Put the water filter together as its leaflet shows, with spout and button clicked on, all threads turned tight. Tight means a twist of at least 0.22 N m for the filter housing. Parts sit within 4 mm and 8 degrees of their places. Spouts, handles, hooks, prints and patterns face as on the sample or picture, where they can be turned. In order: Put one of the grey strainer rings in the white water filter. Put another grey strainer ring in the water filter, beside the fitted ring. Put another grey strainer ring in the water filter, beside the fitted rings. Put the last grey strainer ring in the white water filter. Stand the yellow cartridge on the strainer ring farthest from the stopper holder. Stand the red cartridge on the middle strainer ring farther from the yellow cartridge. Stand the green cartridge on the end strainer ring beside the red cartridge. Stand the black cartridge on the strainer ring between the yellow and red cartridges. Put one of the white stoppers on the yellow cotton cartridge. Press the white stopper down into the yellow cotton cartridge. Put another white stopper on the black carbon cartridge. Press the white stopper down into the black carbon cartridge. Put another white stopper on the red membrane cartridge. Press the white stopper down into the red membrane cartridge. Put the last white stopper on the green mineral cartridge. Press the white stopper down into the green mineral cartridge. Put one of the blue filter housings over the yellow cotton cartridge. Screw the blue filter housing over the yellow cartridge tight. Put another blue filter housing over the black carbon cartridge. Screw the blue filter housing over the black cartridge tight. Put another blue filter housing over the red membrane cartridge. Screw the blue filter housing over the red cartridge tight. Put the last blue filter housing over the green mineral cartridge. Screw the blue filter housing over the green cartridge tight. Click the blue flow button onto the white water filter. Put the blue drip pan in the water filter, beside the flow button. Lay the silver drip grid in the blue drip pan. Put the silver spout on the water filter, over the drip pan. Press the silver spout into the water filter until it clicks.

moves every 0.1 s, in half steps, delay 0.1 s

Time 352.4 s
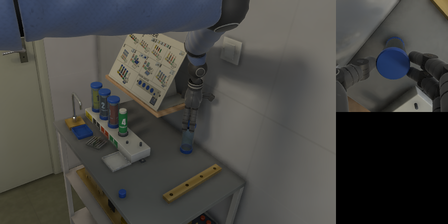C531 R541669511502600506480506402052t500463677i515537678m485537678e532526412

Rt500516495i500487497m500488497
Rt500521494i500483496m500484496
hold
R496492497i500483496m500484496
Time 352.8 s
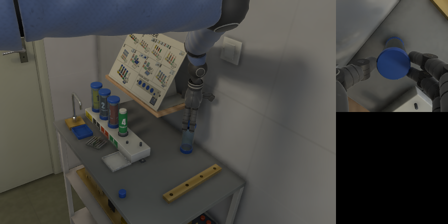C531 R541669511502600506480506402049t500465676i515537678m485536678e532526412

R496478497
R495462493500498500500
R487448478500492500500
R476440460498486500500
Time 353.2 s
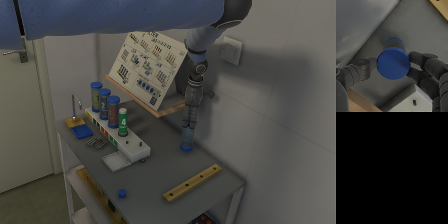C531 R541664511501600506481506402049t500465676i515537678m485536678e533524410

R458434443498476500500e523450453
R443432433500468500500e524452447
R433436434500462502500e527476439
R430440439498460502500e522488449
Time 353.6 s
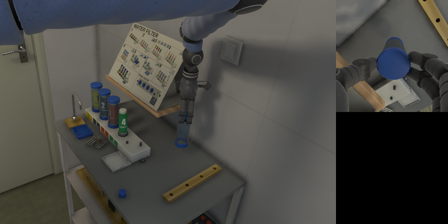C531 R532651499501600506500506400049t500465676i515537678m485536678e538513399

R426444453498460502500e513486466
R420446466498460500500e505476482
R418450480498460500500e496472501
R415452489498458500500e490472515
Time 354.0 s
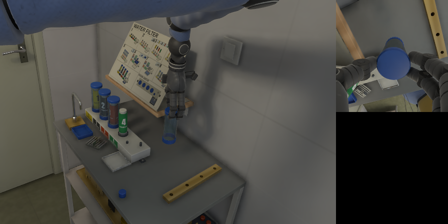C531 R516640490500600506529506404049t500465676i515537678m485536678e542509390

R415454500498460502500e484472528
R416456508498460502500
R420456521498460502500
R423458529498460500500
